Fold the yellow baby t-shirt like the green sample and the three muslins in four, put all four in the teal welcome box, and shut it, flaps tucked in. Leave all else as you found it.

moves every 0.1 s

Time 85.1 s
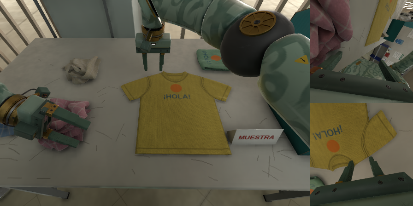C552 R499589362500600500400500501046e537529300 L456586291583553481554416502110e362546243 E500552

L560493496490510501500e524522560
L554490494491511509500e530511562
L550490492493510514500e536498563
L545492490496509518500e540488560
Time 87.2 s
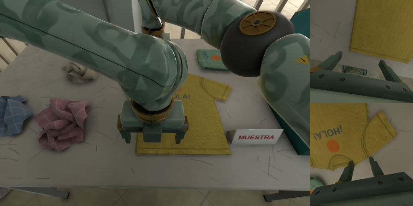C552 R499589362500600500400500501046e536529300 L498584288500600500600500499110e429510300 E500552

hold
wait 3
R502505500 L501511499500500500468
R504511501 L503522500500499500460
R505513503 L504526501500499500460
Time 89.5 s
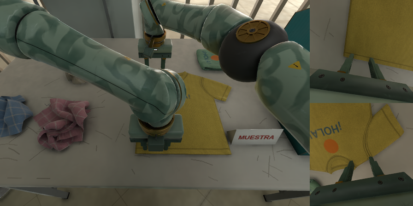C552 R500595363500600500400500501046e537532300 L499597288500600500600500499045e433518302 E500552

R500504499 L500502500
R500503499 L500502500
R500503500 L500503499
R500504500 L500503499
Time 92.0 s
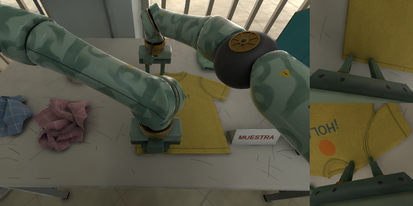C552 R500600363500600500400500501043e535536300 L499601288500600500600500499045e433521303 E500552

R500503499500500500503
R500503499 L500502499
R500503499
R500503499500500500497
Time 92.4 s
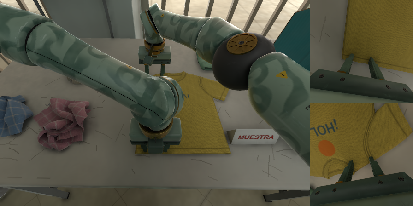C552 R500601363500600501400500501046e535537300 L499601289500600500600500499045e433521303 E500552

L500503500
R500503500500500500495 L500503500500500500493
hold
hold
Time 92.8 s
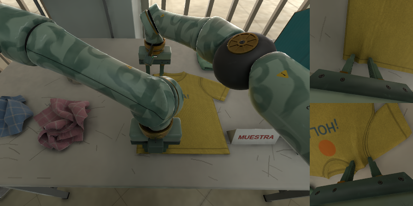C552 R500601363500600501400500501039e536536301 L499601289500600500600500499039e433522303 E500552

hold
R500503500500500500494 L500502500500501501495
hold
R500503500500500500495 L499503500500500500494
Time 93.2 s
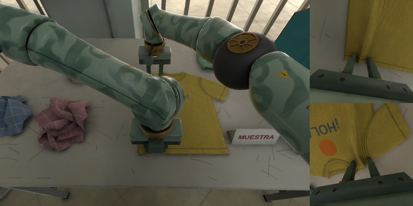C552 R500601363500600501400500501033e536536300 L499601289500600500600500499034e433521303 E500552

hold
R499503500500500500494 L499502499500500500495
hold
R500503499500500500495 L500503500500500500494
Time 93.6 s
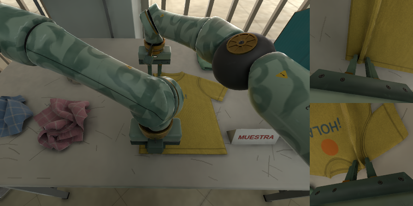C552 R500601363500600501400500502023e535536300 L499601288500600500600500499024e433521303 E500552

hold
R500503500499500501495 L500502500500500500495
hold
R500503500500500500495 L500502500500500501495
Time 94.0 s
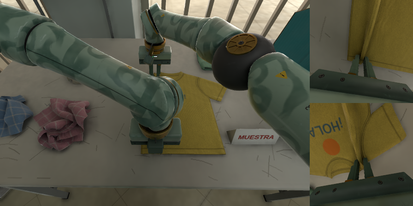C552 R500601363500600500400500502014e535537300 L499601288500600500600500499014e433521303 E500552

hold
R500504500500500500497 L500503500500500500497
hold
R499503500 L499502500
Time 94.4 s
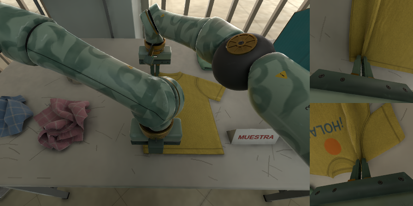C552 R500601363500600500400500502005e535537300 L499601289500600500600500499006e433521303 E500552

hold
L499503500
L499503500500500500490
hold
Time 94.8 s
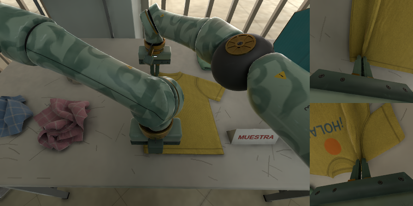C552 R500601363500600500400500502005e535537300 L499601288500600500600500499004e433521303 E500552

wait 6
L499502500
hold
L500503500
hold
hold
hold
R500504500
hold
R500503500
hold
hold
hold
L499502500
hold
L500503500
hold
hold
R500504500
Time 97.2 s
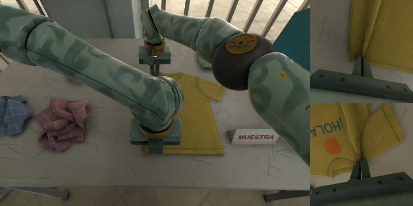C552 R500601363500600500400500502005e535537300 L499601289500600500600500499004e433521303 E500552

hold
hold
R500503500
hold
hold
hold
hold
L500502500
R500504500
L500503500
R500503500
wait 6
R500504500
L500502500
R500503500
L500503500
hold
hold
hold
hold
R500495499 L499494499
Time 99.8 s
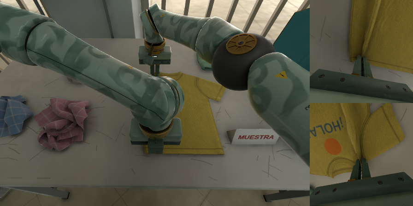C552 R500601363500600500400500502005e535537300 L499601288500600500600500499004e433521303 E500552

R500485498 L499484498500501500500
R501473498500501500500 L499474497
R502465497500502500500 L498467496500502500500
R503463497500502500500 L497464497
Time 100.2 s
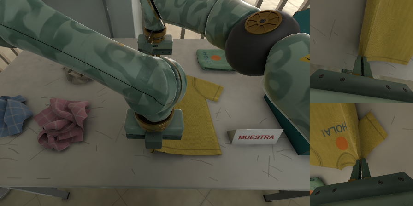C552 R500588362500600500400500503005e538529301 L498588287501600500600500497004e431513301 E500552

R503465497500502500500 L497464499499502501500
R504466498500503500500 L497466499499503501500
R505465499500504500500 L496467500500504501500e493484492
R506465499500506501500 L493466501501506502500
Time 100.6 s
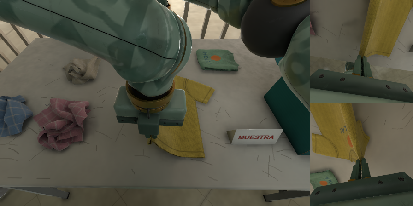C552 R502573361500600501400500509005e541520300 L497573287499600500600501491004e428504297 E500552

R508465499500509503500 L490465503500509503500
R511465500500511503500 L487464504500511503500
R513465500500511503500 L485465505500511503500
R514466499501511503500 L483467507501511503500
